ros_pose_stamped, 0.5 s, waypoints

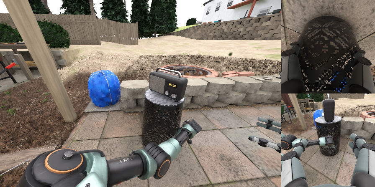R 575 -118 528, 27 94 -21, 96 -27 0, 113, tips 0 -65 146, 12 64 147, -12 65 147. L 663 175 151, 13 42 -90, -97 26 -2, 126, tips 0 77 145, 12 -73 147, -12 -87 140. Head 40 28. Camera 123 58 804, 67 57 -47, 64 -77 0
right_pose: {position: {x: 0.5750, y: -0.1182, z: 0.5283}, orientation: {x: -0.621, y: -0.469, z: -0.501, w: 0.379}}
right_gripper: {position: 0.1128}
right_thumb: {thumb_x: 0.0000, thumb_y: -0.0654, thumb_z: 0.1459}
right_index: {index_x: 0.0115, index_y: 0.0643, index_z: 0.1468}
right_middle: {middle_x: -0.0115, middle_y: 0.0647, middle_z: 0.1466}
left_pose: {position: {x: 0.6628, y: 0.1755, z: 0.1513}, orientation: {x: -0.596, y: 0.771, z: 0.129, w: 0.185}}
left_gripper: {position: 0.1261}
left_thumb: {thumb_x: 0.0000, thumb_y: 0.0774, thumb_z: 0.1447}
left_index: {index_x: 0.0115, index_y: -0.0735, index_z: 0.1467}
left_middle: {middle_x: -0.0115, middle_y: -0.0872, middle_z: 0.1401}
head: {pan: 0.698, tilt: 0.489}

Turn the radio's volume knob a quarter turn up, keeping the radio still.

right_pose: {position: {x: 0.5752, y: -0.1166, z: 0.5287}, orientation: {x: -0.620, y: -0.470, z: -0.501, w: 0.379}}
right_gripper: {position: 0.1130}
right_thumb: {thumb_x: 0.0000, thumb_y: -0.0653, thumb_z: 0.1460}
right_index: {index_x: 0.0115, index_y: 0.0646, index_z: 0.1467}
right_middle: {middle_x: -0.0115, middle_y: 0.0651, middle_z: 0.1465}
left_pose: {position: {x: 0.6559, y: 0.2280, z: 0.1532}, orientation: {x: -0.613, y: 0.754, z: 0.132, w: 0.195}}
left_gripper: {position: 0.1257}
left_thumb: {thumb_x: 0.0000, thumb_y: 0.0723, thumb_z: 0.1464}
left_index: {index_x: 0.0115, index_y: -0.0744, index_z: 0.1463}
left_middle: {middle_x: -0.0115, middle_y: -0.0587, middle_z: 0.1510}
